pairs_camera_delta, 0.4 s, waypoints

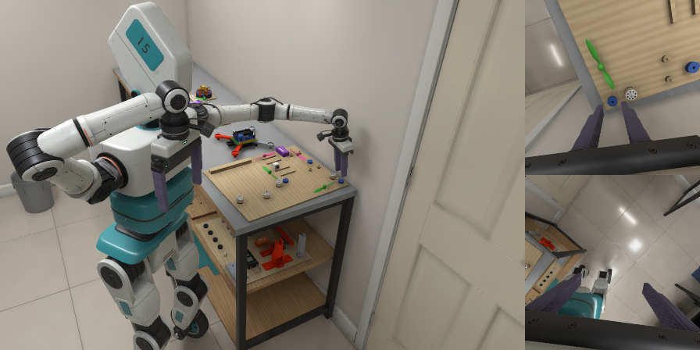R -207 45 1057, -3 84 54, -46 47 -75, 128. L 339 -17 1793, 13 80 59, -35 -52 78, 39. Base. Camera 1020, 3 -84 -54

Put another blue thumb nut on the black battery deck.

L: position x=+1 y=+11 z=+8 rotation rx=-0.1 ry=+1.3 rz=+0.8 grip=-2 | base forward=+0 left=+0 turn_left=+0.0
